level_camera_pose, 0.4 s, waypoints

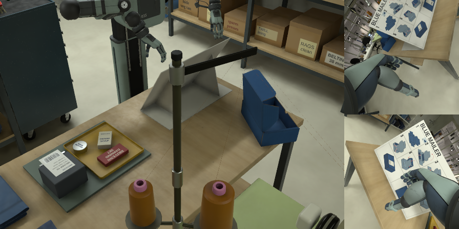R -88 825 1505, 0 100 2, 92 1 -39, 74, tips 12 -4 104, 17 83 105, 3 83 105, -10 83 102. L 206 824 1747, 0 100 1, -20 -1 98, 77, tips 12 6 105, 18 -84 105, 3 -84 105, -11 -85 102. Base. Camera 1808, -1 61 79, 100 1 0
R478706626500600502592501461074t500500500i500500500m500500500r500500500 L552706687500600501480499598077t500500500i500500500m500500500r500500500 B500500500

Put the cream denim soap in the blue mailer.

R478706626500600501592501461074m500500499 B510415510
